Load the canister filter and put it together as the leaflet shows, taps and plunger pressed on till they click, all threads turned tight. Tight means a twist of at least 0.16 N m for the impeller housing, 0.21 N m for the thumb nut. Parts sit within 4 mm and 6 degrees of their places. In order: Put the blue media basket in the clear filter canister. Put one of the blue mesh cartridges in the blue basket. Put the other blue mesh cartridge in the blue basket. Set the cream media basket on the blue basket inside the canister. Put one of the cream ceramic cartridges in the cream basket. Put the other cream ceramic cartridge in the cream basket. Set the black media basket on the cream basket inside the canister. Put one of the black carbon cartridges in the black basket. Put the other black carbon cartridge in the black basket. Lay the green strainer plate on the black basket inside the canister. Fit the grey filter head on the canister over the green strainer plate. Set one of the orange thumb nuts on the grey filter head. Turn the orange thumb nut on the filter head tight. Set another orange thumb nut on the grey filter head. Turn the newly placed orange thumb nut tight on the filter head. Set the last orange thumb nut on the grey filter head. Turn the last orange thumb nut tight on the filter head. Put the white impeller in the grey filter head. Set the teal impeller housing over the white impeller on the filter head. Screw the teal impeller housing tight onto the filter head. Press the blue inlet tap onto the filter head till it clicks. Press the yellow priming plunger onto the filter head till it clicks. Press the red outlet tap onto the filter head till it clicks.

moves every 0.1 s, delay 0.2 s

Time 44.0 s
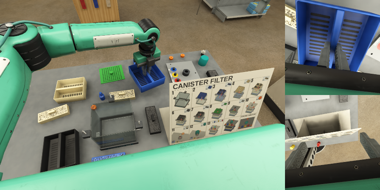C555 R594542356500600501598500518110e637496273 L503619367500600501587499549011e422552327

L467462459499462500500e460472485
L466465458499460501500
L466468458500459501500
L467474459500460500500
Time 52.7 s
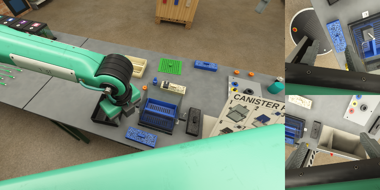C555 R594542356500600501598500518110e637496273 L484608304500600500576500565054e393537317

hold
L504509497500512500500
L511520495500524500500
L516530494500535500500
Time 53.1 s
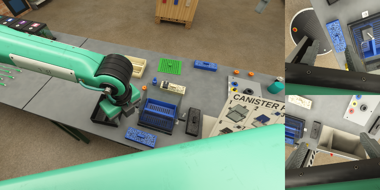C555 R594542356500600501598500518110e637496273 L483608304500600500576500565054e392537317

L518534493500541500500
L519538492500544499500e528521511
L518537492500543499500
L514532493501536499500
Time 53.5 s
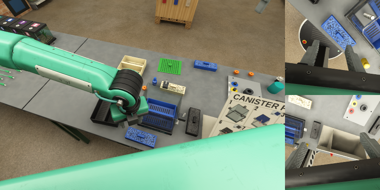C555 R594542356500600501598500518110e637496273 L490620302499600499598501522054e401546321

L511524495501526499500
L505513496500514500500
L501504498500505500500
hold
